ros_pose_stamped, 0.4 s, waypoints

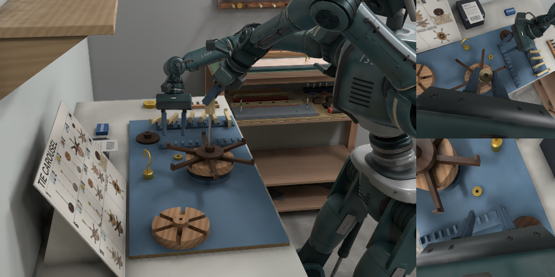R 522 -344 72, 11 45 -88, 97 -25 0, 48. L 448 -167 251, 44 -37 -82, -64 -76 0, 27. Base. Camera 759 1068 756, -22 -87 -44, -97 24 1
right_pose: {position: {x: 0.5216, y: -0.3438, z: 0.0722}, orientation: {x: -0.766, y: -0.596, z: -0.190, w: 0.149}}
right_gripper: {position: 0.0479}
left_pose: {position: {x: 0.4481, y: -0.1666, z: 0.2508}, orientation: {x: 0.896, y: -0.327, z: 0.283, w: 0.103}}
left_gripper: {position: 0.0268}
base: {forward: 0.0000, left: 0.0000, turn_left: 0.000}

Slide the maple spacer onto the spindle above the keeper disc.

right_pose: {position: {x: 0.5215, y: -0.3440, z: 0.0722}, orientation: {x: -0.766, y: -0.596, z: -0.190, w: 0.149}}
left_pose: {position: {x: 0.4463, y: -0.1652, z: 0.1923}, orientation: {x: 0.893, y: -0.327, z: 0.290, w: 0.106}}
left_gripper: {position: 0.0000}
base: {forward: 0.0001, left: 0.0000, turn_left: 0.000}
